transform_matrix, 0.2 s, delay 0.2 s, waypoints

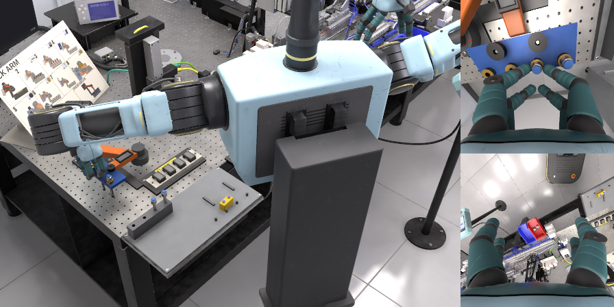R 290 -347 496, 0 0 -100, 0 100 0, 112, tips 19 -66 131, 19 66 131, -19 66 131, -19 -66 131. L 419 452 121, 3 1 -100, -95 -31 -3, 17, tips 18 16 131, 19 -17 131, -19 -9 128, -19 9 128. Base. Camera -758 396 1180, 71 -22 -67, -30 -95 0
right matrix: -1.000 0.000 -0.002 0.290 0.000 1.000 0.001 -0.347 0.002 0.001 -1.000 0.496; gripper: 0.112; thumb: 0.019 -0.066 0.131; index: 0.019 0.066 0.131; middle: -0.019 0.066 0.131; ring: -0.019 -0.066 0.131
left matrix: 0.306 -0.952 0.027 0.419 -0.952 -0.306 0.007 0.452 0.002 -0.028 -1.000 0.121; gripper: 0.017; thumb: 0.018 0.016 0.131; index: 0.019 -0.017 0.131; middle: -0.019 -0.009 0.128; ring: -0.019 0.009 0.128
base: 0.000 0.000 0.000

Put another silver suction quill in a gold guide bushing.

right matrix: -1.000 0.000 -0.001 0.290 0.000 1.000 0.001 -0.347 0.001 0.001 -1.000 0.496
left matrix: 0.307 -0.951 0.027 0.390 -0.952 -0.306 0.007 0.423 0.002 -0.028 -1.000 0.181; gripper: 0.021; thumb: 0.018 0.018 0.131; index: 0.019 -0.019 0.131; middle: -0.019 -0.017 0.130; ring: -0.019 0.018 0.131
